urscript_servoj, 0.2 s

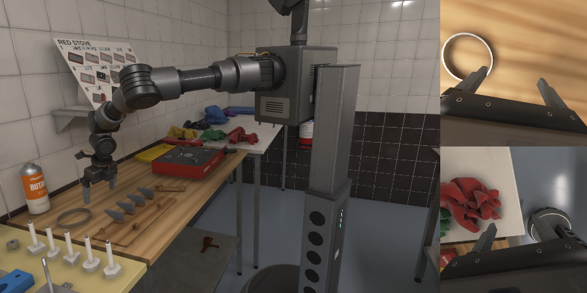R joints 100 59 -118 132 -72 -19 50, 403 -381 133, 16 -7 -98, -93 -34 -13, 76. L joints 88 70 -121 77 -44 1 -65, 499 641 55, 26 6 -96, 27 -96 1, 107. Torso joints 862. Camera -444 1059 513, 62 -73 -30, -77 -64 -2
servoj([1.7477, 1.0347, -2.0662, 2.2973, -1.2565, -0.3308, 0.8761]) # right
rq_move(79) # right
servoj([1.5442, 1.2290, -2.1084, 1.3416, -0.7637, 0.0103, -1.1360]) # left
rq_move(8) # left
set_torso([0.862])

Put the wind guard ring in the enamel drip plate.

servoj([1.4907, 1.1955, -2.1102, 1.1755, -0.7365, 0.0918, -1.1669]) # left
